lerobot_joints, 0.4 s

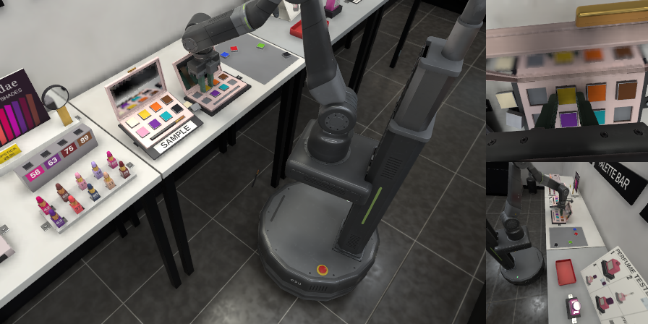R joints -13 31 88 0 63 27, 526 43 888, -3 0 -100, -24 -97 1, 29. Torso joints 353. Camera -49 921 1708, 28 -58 -77, -89 -45 1
{"j1.pos": -13.2, "j2.pos": 30.8, "j3.pos": 87.7, "j4.pos": 0.2, "j5.pos": 63.2, "j6.pos": 26.8, "grip.pos": 26, "t1.pos": 353.0}

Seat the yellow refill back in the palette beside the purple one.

{"j1.pos": -13.4, "j2.pos": 30.7, "j3.pos": 87.9, "j4.pos": 0.0, "j5.pos": 63.0, "j6.pos": 27.2, "grip.pos": 23, "t1.pos": 353.0}
